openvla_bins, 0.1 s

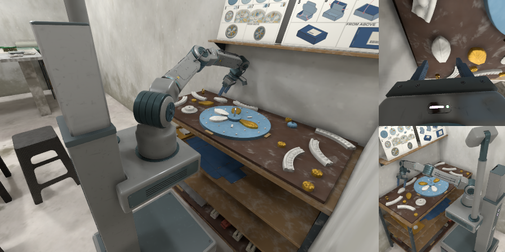R 226 -225 1204, -37 65 67, -61 37 -70, 71. Base. Camera 458, 2 -87 -49

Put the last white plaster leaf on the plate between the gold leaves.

128 130 129 128 128 128 164 128 128 128
